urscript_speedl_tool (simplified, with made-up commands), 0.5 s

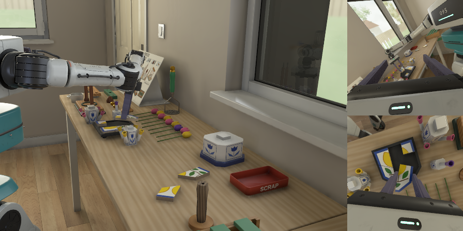R -209 453 1470, -21 98 0, 3 1 100, 50. L -661 210 1465, 91 7 -40, -39 40 -83, 128. Base. Camera 521, 1 30 96, 100 -2 0

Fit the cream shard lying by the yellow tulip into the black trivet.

right: speedl(in_tool([0.085, 0.038, 0.033, 0.15, 0.00, -0.72]), a=5)
right: rq_move(175)
left: speedl(in_tool([0.000, 0.000, 0.000, 0.00, 0.00, 0.00]), a=5)
left: rq_move(0)
set_base([0.000, 0.000, 0.000])
